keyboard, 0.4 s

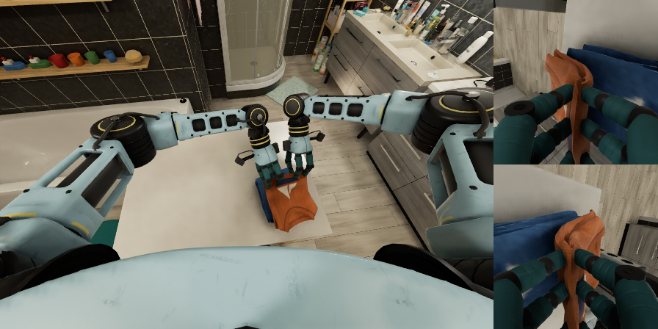R 180 505 254, 13 77 -62, 26 -63 -73, 3, tips 18 -15 129, 19 4 131, -19 6 132, -19 -13 131. L 84 504 221, 30 77 -56, -26 63 73, 2, tips 18 11 129, 19 -7 132, -19 -8 129, -19 10 128. Base. Head 0 60. Camera 656, 0 87 50, 100 0 0

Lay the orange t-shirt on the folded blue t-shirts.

R> a1 f2 w3 x2 L> a1 f3 w3 x2
